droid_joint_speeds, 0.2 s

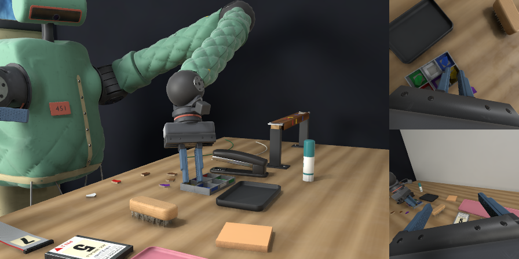R joints 9 42 35 123 -93 65 -29, 645 -536 201, 84 53 -9, 54 -83 17, 110. L joints 117 16 -118 110 89 -45 48, 713 -148 27, 29 -30 -91, -72 -69 0, 19. Torso joints 458. Camera 1185 -866 258, -54 83 -14, 84 54 -1

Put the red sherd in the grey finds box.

[0.01, 0.01, 0.00, 0.00, 0.00, 0.00, 0.01, 0.00, 0.09, 0.00, 0.00, 0.01, 0.11, 0.00, -0.04, 0.83, -0.005]
